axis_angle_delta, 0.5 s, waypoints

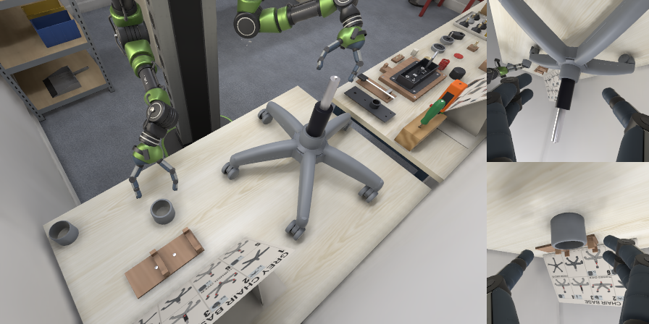R 487 -326 78, 73 -12 -67, 17 99 1, 95, tips 0 -56 145, 12 56 147, -12 56 147. L 421 354 276, 44 -63 -64, 74 66 -14, 95, tips 0 57 146, 12 -56 147, -12 -55 147. Base. Camera 967 -295 855, -49 28 -83, 44 90 4

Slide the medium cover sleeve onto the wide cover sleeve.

right position: 4.4 -0.8 -4.1; rotation: -0.71 0.36 -0.60 0.9; gripper: 7.7; thumb: 0.0 1.0 0.0; index: 0.0 -0.9 0.0; middle: 0.0 -0.7 0.0
left position: 0.1 0.0 0.0; gripper: 9.6; thumb: 0.0 0.0 0.0; index: 0.0 0.0 0.0; middle: 0.0 -0.1 0.0
base: 0.0 0.0 0.0
